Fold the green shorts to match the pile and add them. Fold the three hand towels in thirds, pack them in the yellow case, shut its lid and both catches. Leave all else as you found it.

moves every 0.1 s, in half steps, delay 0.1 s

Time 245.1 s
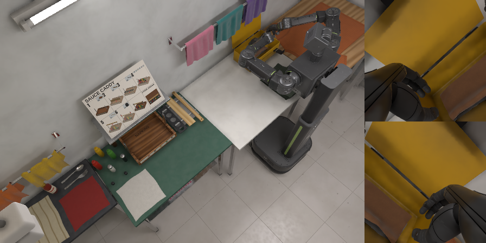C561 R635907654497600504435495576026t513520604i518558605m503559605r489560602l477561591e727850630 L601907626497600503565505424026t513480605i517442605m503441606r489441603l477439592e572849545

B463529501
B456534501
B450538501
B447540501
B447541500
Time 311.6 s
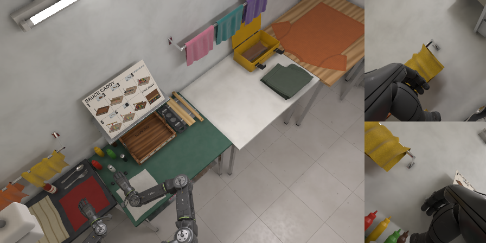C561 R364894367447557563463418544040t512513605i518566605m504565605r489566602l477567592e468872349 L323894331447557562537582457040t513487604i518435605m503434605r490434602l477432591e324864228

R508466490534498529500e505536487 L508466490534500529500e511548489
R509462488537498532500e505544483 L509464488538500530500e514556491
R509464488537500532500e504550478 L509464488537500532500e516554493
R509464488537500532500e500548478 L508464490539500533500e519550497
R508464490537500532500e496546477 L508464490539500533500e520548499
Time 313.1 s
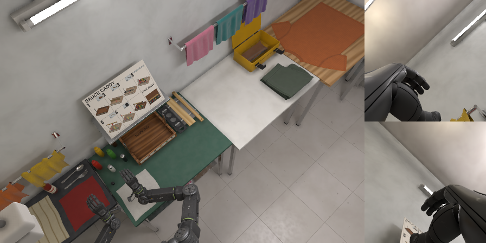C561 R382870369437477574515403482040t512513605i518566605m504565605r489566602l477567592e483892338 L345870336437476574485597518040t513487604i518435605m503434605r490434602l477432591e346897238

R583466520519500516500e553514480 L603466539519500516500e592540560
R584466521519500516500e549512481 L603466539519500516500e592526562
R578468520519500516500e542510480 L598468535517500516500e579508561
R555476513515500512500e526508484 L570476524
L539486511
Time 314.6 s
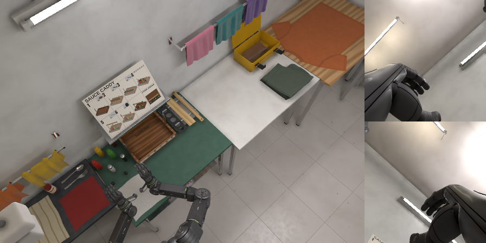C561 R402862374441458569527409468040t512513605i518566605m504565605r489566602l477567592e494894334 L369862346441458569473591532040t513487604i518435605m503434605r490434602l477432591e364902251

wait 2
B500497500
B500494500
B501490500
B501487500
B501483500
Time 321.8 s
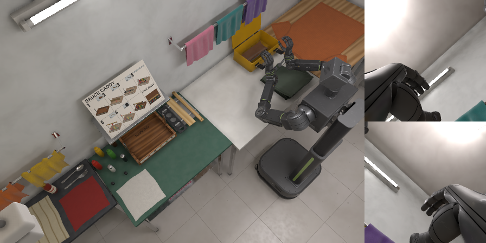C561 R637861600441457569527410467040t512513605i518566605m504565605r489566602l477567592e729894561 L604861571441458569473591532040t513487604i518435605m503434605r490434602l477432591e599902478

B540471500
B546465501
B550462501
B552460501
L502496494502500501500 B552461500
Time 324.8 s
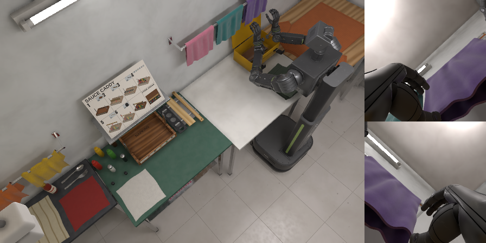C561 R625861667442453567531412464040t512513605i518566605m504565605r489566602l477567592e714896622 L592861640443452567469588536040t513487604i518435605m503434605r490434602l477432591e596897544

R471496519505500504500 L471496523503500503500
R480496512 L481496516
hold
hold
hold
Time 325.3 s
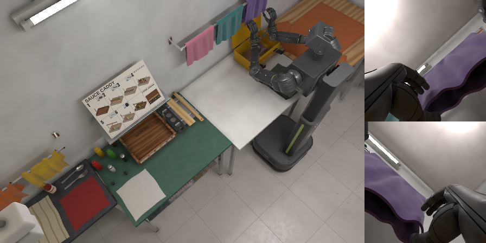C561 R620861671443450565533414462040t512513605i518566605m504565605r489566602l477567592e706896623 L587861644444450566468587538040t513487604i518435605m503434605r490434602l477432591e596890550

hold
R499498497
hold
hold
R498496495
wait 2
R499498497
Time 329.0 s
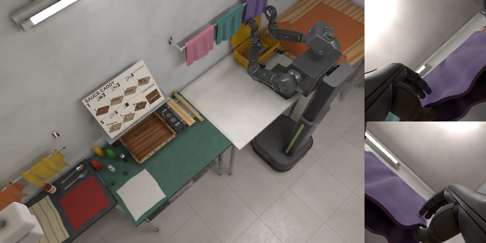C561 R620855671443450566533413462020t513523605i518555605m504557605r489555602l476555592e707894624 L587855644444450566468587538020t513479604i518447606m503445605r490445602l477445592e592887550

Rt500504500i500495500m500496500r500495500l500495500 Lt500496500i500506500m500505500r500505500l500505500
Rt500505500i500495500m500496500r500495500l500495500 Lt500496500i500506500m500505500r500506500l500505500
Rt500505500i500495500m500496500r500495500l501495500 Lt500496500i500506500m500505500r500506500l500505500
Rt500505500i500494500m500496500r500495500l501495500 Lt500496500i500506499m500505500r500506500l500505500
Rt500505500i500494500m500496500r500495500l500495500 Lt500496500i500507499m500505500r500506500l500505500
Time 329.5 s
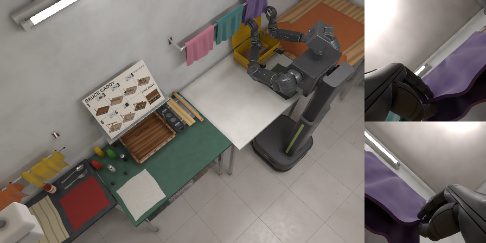C561 R620855671443450566533413462006t513530605i518547606m504550605r489547602l477547592e707894624 L587855644444450566468587538006t513473604i518456606m503453605r490454603l476452592e592887550

Rt500505499i500494499m500496500r500495500l500495500 Lt499496500m500505500r500506500l500505500
Rt500506499i500493498m500495500r500495500l500495500 Lt499495500i500505499m500505500r500506499l501505500
Rt500507500i500493498m500495500r500495500l500495500 Lt500494500m500505500l501505500
Rt499502499i499497499m500495500r500496500 Lt500493500m500505500
Rm500494499 Lt500492498i499505498m500502499r500501500
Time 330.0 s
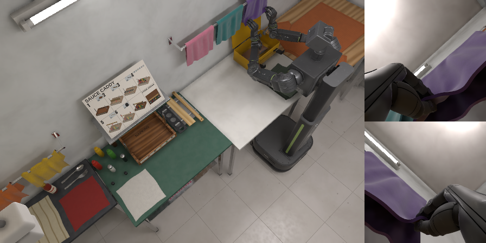C561 R620855671443450566533413462003t513530606i519545606m504546606r489540602l476540592e707894624 L587855644444450566468587538000t512472606i518458605m503460606r490461602l477460592e592887550

Rm500493499 Lt501483494i498510496m501505497
Rt500505498 Lt503475490i498514494m501507496
Rt501514496i500494498m500499498 Lt503473489i498514493m501507496
Rt502522492i499490496m500498497
Rt503527489i499487494m500496496
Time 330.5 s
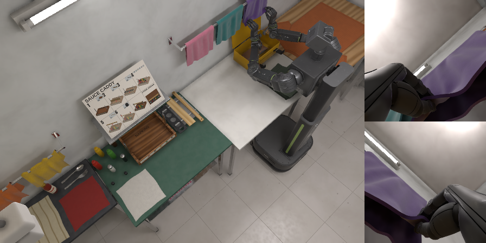C561 R620855671443450566533413462001t512530605i518544606m504543605r489539602l476539592e707894624 L587855644444450566468587538000t512470605i519458605m504460606r490462602l477461592e592887550

hold
Ri499487495
Rm501493497 L499500497
R499500497i496488495
Rt502525490i495488495
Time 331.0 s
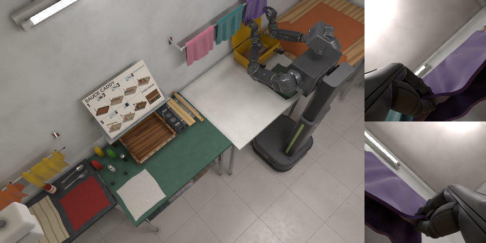C561 R620855671443450566533413462000t513531605i521543606m504544606r489539602l476539592e707894624 L587855644444450566468587538000t512470605i520458605m504460606r490462602l477461592e592887550

hold
Ri496487494
Rt502525489i495486494m500491496 L500500496
R499500497
hold
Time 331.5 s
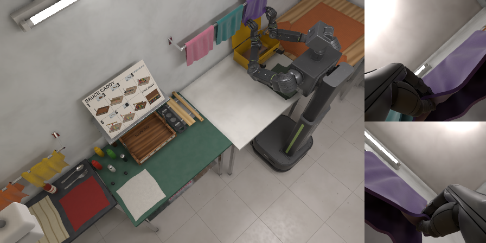C561 R620855671443450566533413462000t510532605i514545606m503544606r489539602l476539592e707894624 L587855644444450566468587538000t512470605i520458605m504460606r490462602l477461592e592887550

L499500497
hold
hold
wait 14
R506490490497500497500 L506490490499500497500
R511480483495500496500 L514480482495500496500e492518482
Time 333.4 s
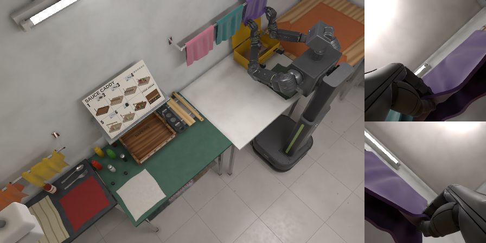C561 R620855671443450566533413462000t510532605i514545606m503544606r489539602l476539592e707894624 L587856645444450566468587538000t512470605i520458605m504460606r490462602l477461592e592887550

R515470478494500493500 L518470475493500495500e491528473
R517466474494500493500 L520466471493500495500e494530472
R516466476494500493500 L518466471493500495500e493524476
R515468478491500494500 L517468472494500493500e491516479
R514462480492500493500 L516462476492500493500
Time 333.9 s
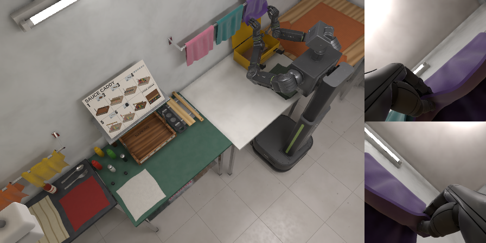C561 R623850667441456568529410466000t510532605i514545606m503544606r489539602l476539592e714894624 L591850640442456569471590533000t512470605i520458605m504460606r490462602l477461592e590893544

R514456482490500492500 L514456480490500492500e485502488
R514450482490500492500 L514450480490500492500e488498493
R512448481490500492500 L514448480490500492500
R513446479490500492500 L512448481490500492500
R512448481489500489500 L512448481490500492500
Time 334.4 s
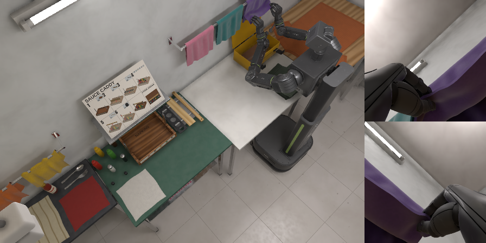C561 R625841664439465571523406473000t510532605i514545606m503544606r489539602l476539592e719892624 L594841637439465571477594526000t512470605i520459605m504460606r490462602l477461592e588894542

R512448481489500489500 L512448481488500491500
R512450481491500490500 L512450481490500492500
R508464484494500493500 L510464487
L504480491497500497500
hold
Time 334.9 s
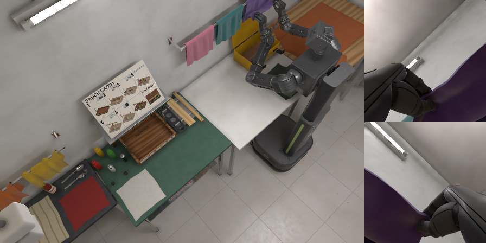C561 R628832661437474573517403480000t510532605i514545606m503544606r489539602l476539592e722890625 L596832634437473573482596520000t512470605i520459605m504460606r490462602l477461592e590894542

hold
L500498496
hold
hold
B497500500
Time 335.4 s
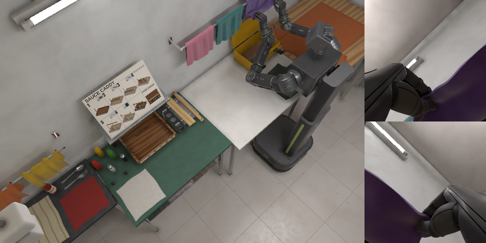C561 R628832661437474573517403480000t510532605i514545606m503544606r489539602l476539592e722890625 L596832634437474573483597519000t512470605i520459605m504460606r490462602l477461592e590894542

B488501500
B474502500
B460504499
B449505499
R507492488500500500500 B442506499
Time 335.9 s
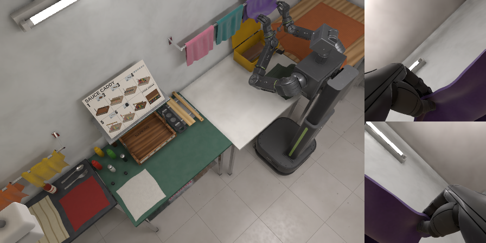C561 R637832649437474573517403480000t510532605i514545606m503544606r489539602l476539592e732890612 L605832622437474574483597520000t512470605i520459605m504460606r490462602l477461592e599894530

B437506499
B436506499
B438505499
B444505499
B453504499
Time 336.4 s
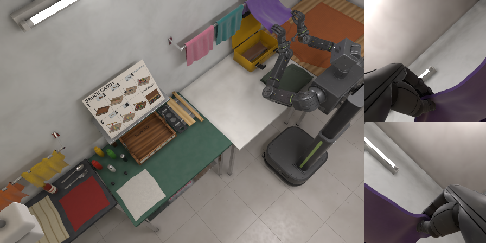C561 R657832623438474574517403480000t510532605i514545606m503544606r489539602l476539592e750890586 L625832596438474574483597520000t512470605i520459605m504460606r490462602l477461592e617894504

B464503499
B477502499
hold
hold
hold
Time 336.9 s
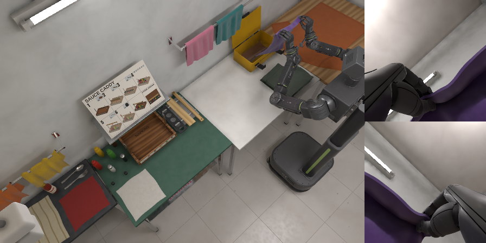C561 R663832614438474574516403480000t510532605i514545606m503544606r489539602l476539592e757890577 L631832587438474574483597520000t512470605i520459605m504460606r490462602l477461592e624894496

hold
R504494489
hold
hold
hold
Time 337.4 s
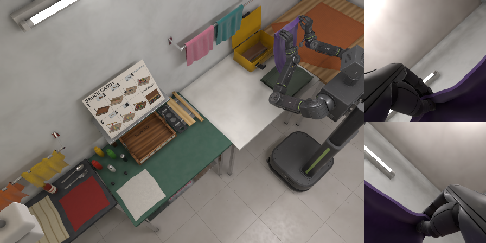C561 R663832614438474574516403480000t510532605i514545606m503544606r489539602l476539592e757890577 L631832587438474574483597520000t512470605i520459605m504460606r490462602l477461592e623894496

hold
hold
hold
hold
hold
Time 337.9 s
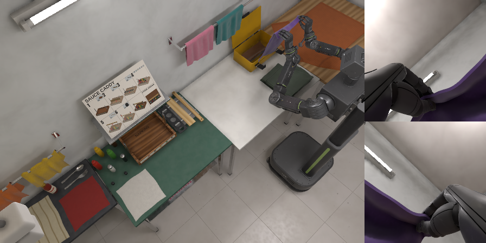C561 R663832614438474574516403480000t510532605i514545606m503544606r489539602l476539592e757890577 L631832588438474574483597520000t512470605i520459605m504460606r490462602l477461592e623894496

hold
hold
hold
hold
hold
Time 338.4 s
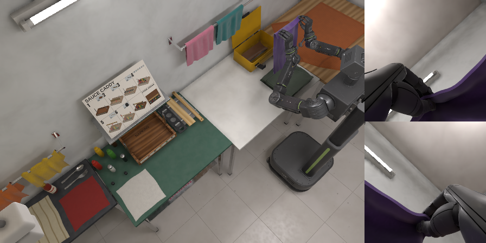C561 R662832615438474574516403480000t510532605i514545606m503544606r489539602l476539592e757890577 L631832588438474574483597520000t512470605i520459605m504460606r490462602l477461592e623894496

hold
hold
hold
hold
hold
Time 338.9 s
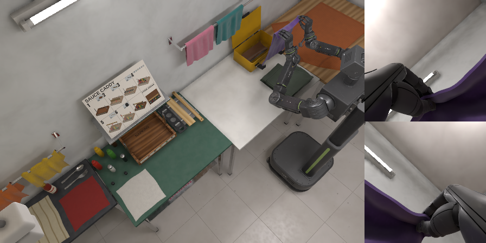C561 R662832615438474574516403480000t510532605i514545606m503544606r489539602l476539592e757890577 L631832588438474574483597520000t512470605i520459605m504460606r490462602l477461592e623894496

hold
hold
hold
hold
hold
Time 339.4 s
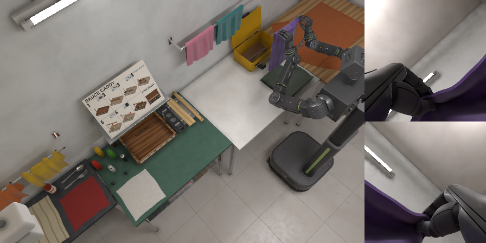C561 R662832615438474574516403480000t510532605i514545606m503544606r489539602l476539592e757890577 L631832588438474574483597520000t512470605i520459605m504460606r490462602l477461592e623894496

hold
hold
hold
hold
hold
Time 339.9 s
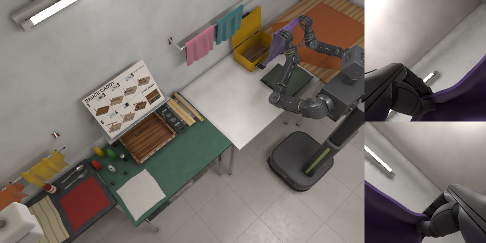C561 R662832615438474574516403480000t510532605i514545606m503544606r489539602l476539592e757890577 L631832588438474574483597520000t512470605i520459605m504460606r490462602l477461592e623894496

hold
hold
hold
hold
hold
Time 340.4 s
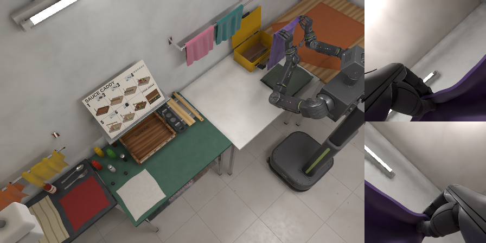C561 R662832615438474574516403480000t510532605i514545606m503544606r489539602l476539592e757890577 L631832588438474574483597520000t512470605i520459605m504460606r490462602l477461592e623894496

hold
hold
hold
hold
hold
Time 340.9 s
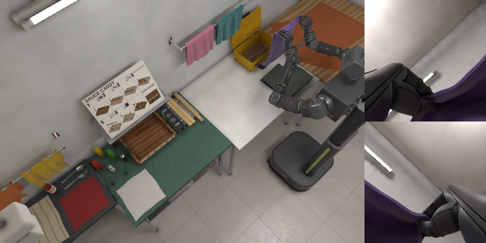C561 R662832615438474574516403480000t510532605i514545606m503544606r489539602l476539592e757890577 L631832588438474574483597520000t512470605i520459605m504460606r490462602l477461592e623894496

hold
hold
hold
hold
hold
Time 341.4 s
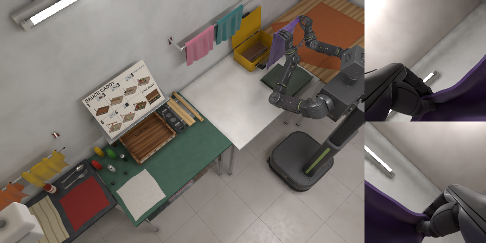C561 R662832615438474574516403480000t510532605i514545606m503544606r489539602l476539592e757890577 L631832588438474574483597520000t512470605i520459605m504460606r490462602l477461592e623894496

hold
hold
hold
hold
hold
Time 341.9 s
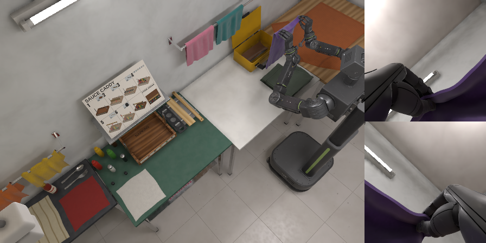C561 R662832615438474574516403480000t510532605i514545606m503544606r489539602l476539592e757890577 L631832588438474574483597520000t512470605i520459605m504460606r490462602l477461592e623894496

hold
hold
hold
hold
hold
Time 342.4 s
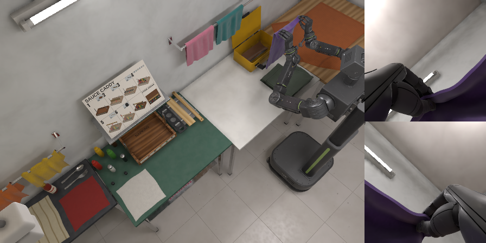C561 R662832615438474574516403480000t510532605i514545606m503544606r489539602l476539592e757890577 L631832588438474574483597520000t512470605i520459605m504460606r490462602l477461592e623894496

hold
hold
hold
hold
hold
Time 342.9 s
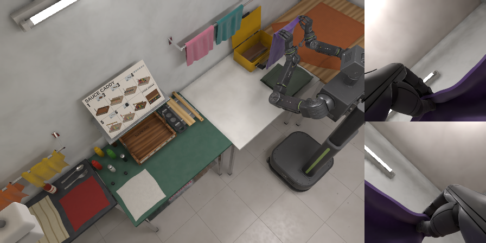C561 R662832615438474574516403480000t510532605i514545606m503544606r489539602l476539592e757890577 L631832588438474574483597520000t512470605i520459605m504460606r490462602l477461592e623894496

B500507500
B500519500
B501534501
B501547501
B501556501
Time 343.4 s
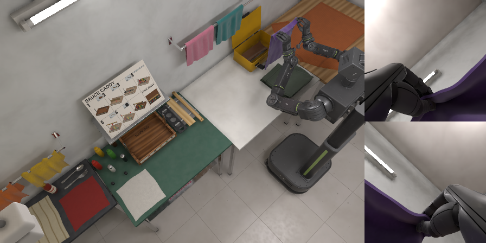C561 R656832609438474574517403480000t510532605i514545606m503544606r489539602l476539592e751890573 L624832582438474574483597519000t512470605i520459605m504460606r490462602l477461592e618894491

B500561501
B501561501
B501557501
B501549501
B500537501
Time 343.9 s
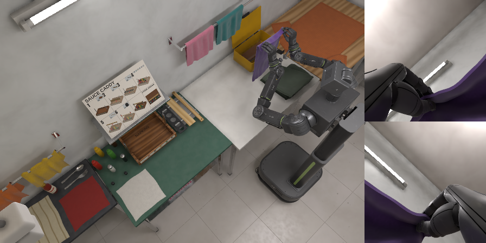C561 R628832587437474574516403480000t510532605i514545606m503544606r489539602l476539592e724890550 L596832560437474573483597520000t512470605i520459605m504460606r490462602l477461592e591894468

B500523500
hold
hold
hold
hold
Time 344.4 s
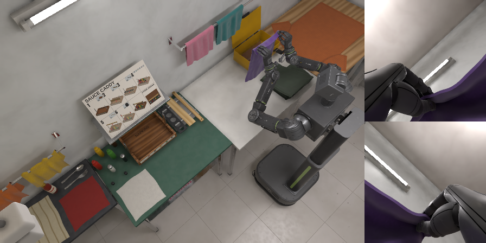C561 R625832584437474574517403480000t510532605i514545606m503544606r489539602l476539592e719890546 L593832557438474574483597520000t512470605i520459605m504460606r490462602l477461592e586894465

hold
hold
hold
hold
hold
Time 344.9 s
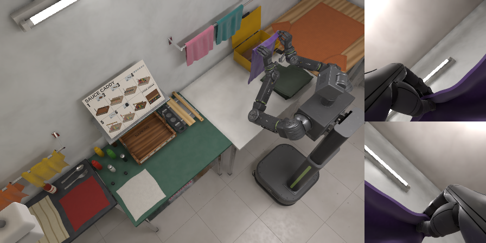C561 R624832583437474574516403480000t510532605i514545606m503544606r489539602l476539592e719890547 L593832556437474574483597520000t512470605i520459605m504460606r490462602l477461592e586894464

hold
hold
hold
hold
hold
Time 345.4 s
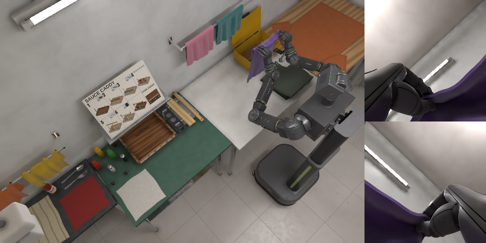C561 R625832583437474574516403480000t510532605i514545606m503544606r489539602l476539592e719890547 L593832556437474574483597520000t512470605i520459605m504460606r490462602l477461592e586894464

hold
R500498496
hold
hold
hold
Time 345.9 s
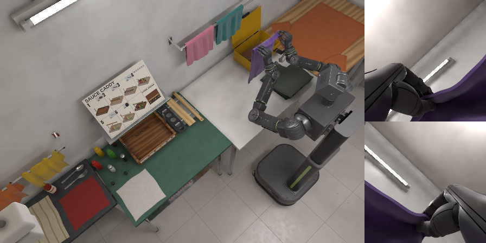C561 R625832583437474574516403480000t510532605i514545606m503544606r489539602l476539592e719890547 L593832557437474574483597520000t512470605i520459605m504460606r490462602l477461592e586894464

hold
hold
hold
hold
hold
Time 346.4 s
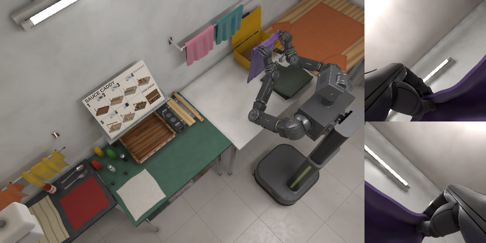C561 R625832583437474574516403480000t510532605i514545606m503544606r489539602l476539592e719890547 L593832557437474574483597520000t512470605i520459605m504460606r490462602l477461592e586894464

hold
hold
hold
hold
hold
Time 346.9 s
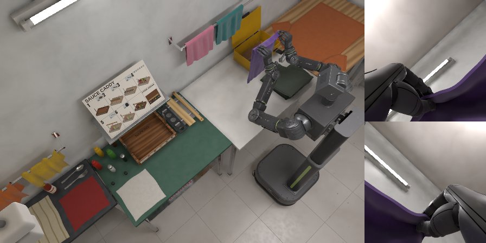C561 R625832583437474574516403480000t510532605i514545606m503544606r489539602l476539592e719890547 L593832557437474574483597520000t512470605i520459605m504460606r490462602l477461592e586894464

hold
hold
hold
hold
R467500496495500496500 L468502494495500496500
R436504494490500492500 L434504493490500492500
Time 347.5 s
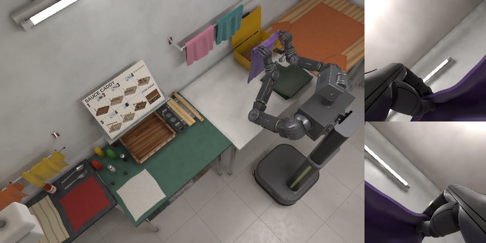C561 R625832583437474574516403480000t510532605i514545606m503544606r489539602l476539592e718891547 L593832557437474574483597519000t512470605i520459605m504460606r490462602l477461592e586894464

R406506493487500489500 L407506491487500489500
R397508489485500488500 L398508492485500488500
R397506489485500488500 L398508492485500488500
R400506491485498488500e409496501 L400506491485500488500
R402506491484498487500e411488501 L402506491486500486500
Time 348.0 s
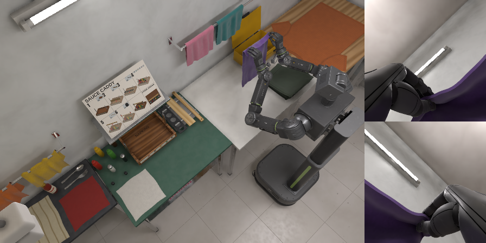C561 R606834583436486576509401489000t510532605i514545606m503544606r489539602l476539592e699893547 L574834556436486576491599510000t512470605i520459605m504460606r490462602l477461592e578894458

R403508494484498485500 L404506492484500485500
R416516501481500482500 L418514502481500484500
R432522509476500480500 L434520510478500480500
R444528517473500476500 L448526518474498479500e484480502
R451528519473498476500 L454528523472500478500
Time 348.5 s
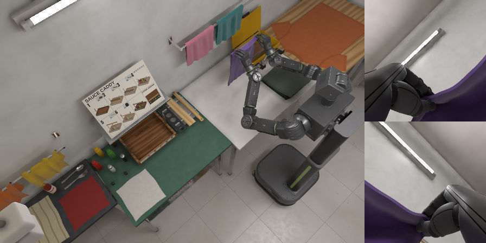C561 R589837583435501576499400501000t510532605i514545606m503544606r489539602l477539592e687891546 L557837556435502576501600499000t512470605i519459605m504460606r490462602l477461592e574892454

R454530523473498476500 L454528523472500478500
R453530522471500476500 L452530524473500476500
R452530524471500476500 L453528522473500476500
R452530524471500476500 L453530522471500476500
R452530524471500476500 L453528522471500476500
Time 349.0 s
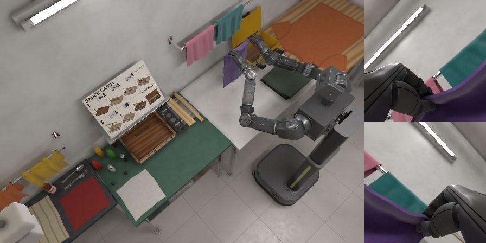C561 R577845589438529573481404522000t510532605i514545606m503544606r489539602l477539592e678884548 L546845562438529573519596478000t512470605i519459605m504460606r490462602l477461592e570886456

R454530523473500476500e461458506 L454528523473500476500
R461532521476500480500e468462505 L463530522476500480500
R473534519481500484500 L472534521481500484500
R482536519482500486500t505526489 L482536519484500487500
R486536518484500487500 L484536517485500490500
